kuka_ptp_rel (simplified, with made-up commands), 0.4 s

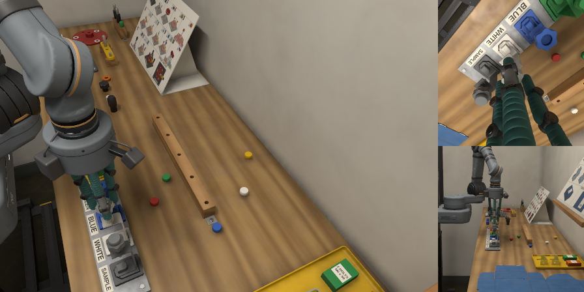R joints -30 88 -1 138 -13 50 112, 311 -105 154, 0 0 -100, 4 100 0, 30. Torso joints 781. Base. Camera 318 -529 672, 36 63 -69, 89 -46 4

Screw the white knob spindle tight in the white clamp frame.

PTP_REL {A1 -0.25, A2 0.55, A3 0.17, A4 0.06, A5 0.24, A6 -0.26, A7 44.86}
GRIP(40.4)
